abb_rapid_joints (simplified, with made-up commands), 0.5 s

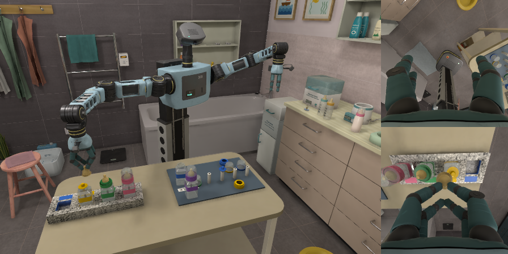R joints 72 104 -74 63 -85 91 -104, 250 -724 212, 0 2 -100, -45 -89 -2, 6, tips 19 -10 131, 19 12 132, -19 6 130, -19 -6 130. L joints 130 70 -106 99 -73 109 -29, 428 363 369, 0 0 -100, 52 -86 0, 112, tips 19 66 131, 19 -66 131, -19 -66 131, -19 66 131. Torso joints 721. Base. Camera 1149 -941 757, -68 60 -42, 66 75 0
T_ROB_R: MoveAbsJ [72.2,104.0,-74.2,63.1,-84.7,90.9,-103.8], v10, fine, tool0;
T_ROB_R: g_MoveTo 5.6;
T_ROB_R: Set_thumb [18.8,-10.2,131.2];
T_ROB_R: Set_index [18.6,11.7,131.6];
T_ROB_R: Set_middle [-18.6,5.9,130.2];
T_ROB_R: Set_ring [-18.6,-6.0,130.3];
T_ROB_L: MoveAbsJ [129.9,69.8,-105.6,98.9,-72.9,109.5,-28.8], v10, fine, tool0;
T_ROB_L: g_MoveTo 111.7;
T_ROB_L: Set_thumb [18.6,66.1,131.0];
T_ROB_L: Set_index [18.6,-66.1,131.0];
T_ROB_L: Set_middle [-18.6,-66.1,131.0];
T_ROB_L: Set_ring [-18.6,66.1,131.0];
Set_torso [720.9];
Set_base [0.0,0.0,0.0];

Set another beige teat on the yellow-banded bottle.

T_ROB_R: MoveAbsJ [69.9,101.0,-79.7,55.3,-81.6,84.4,-108.9], v100, fine, tool0;
T_ROB_R: g_MoveTo 0.0;
T_ROB_R: Set_thumb [18.8,-2.8,128.5];
T_ROB_R: Set_index [18.6,0.9,127.3];
T_ROB_R: Set_middle [-18.6,-1.8,126.6];
T_ROB_R: Set_ring [-18.6,1.1,126.5];
Set_base [0.0,0.1,0.0];
